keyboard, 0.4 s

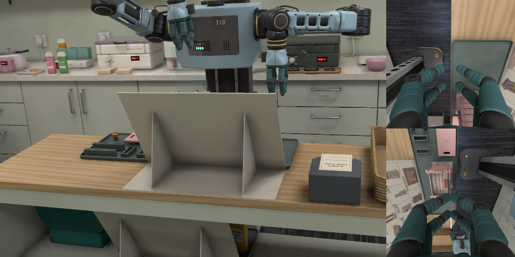R -43 220 1604, 11 99 -2, 31 -2 95, 0, tips 19 -6 130, 19 6 130, -19 6 130, -19 -6 130. L 245 379 1561, 0 100 0, -31 0 -95, 19, tips 19 18 131, 19 -18 131, -19 -17 131, -19 17 131. Base. Camera 555, -2 30 95, 100 7 0

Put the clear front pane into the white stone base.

R> a2 f1 s3 q1 j1
